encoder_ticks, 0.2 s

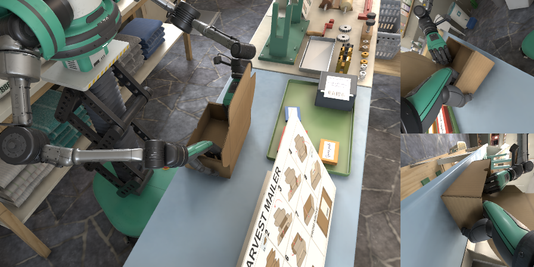R joints 22 48 -33 93 -95 39 81, 543 -208 27, 68 2 -74, -1 100 2, 6, tips 16 37 124, 21 57 125, 4 57 125, -12 57 122, -28 57 110. L joints 47 17 -47 71 70 -70 -78, 535 13 30, 27 -2 -96, 22 97 4, 5, tips 15 -38 125, 21 -60 126, 4 -57 125, -13 -53 121, -27 -55 109. Torso joints 334. Base. Camera 778 -721 784, -32 61 -73, 92 39 -9
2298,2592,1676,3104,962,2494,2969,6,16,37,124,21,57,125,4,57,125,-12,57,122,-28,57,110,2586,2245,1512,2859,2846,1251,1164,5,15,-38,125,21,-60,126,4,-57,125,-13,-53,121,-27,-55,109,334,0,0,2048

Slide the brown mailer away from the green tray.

2264,2631,1705,3109,989,2477,2971,0,17,48,121,21,54,124,5,52,123,-12,55,121,-27,55,109,2626,2175,1496,2769,2848,1252,1117,0,16,-52,120,20,-51,123,4,-54,124,-12,-51,121,-27,-55,109,334,0,0,2048
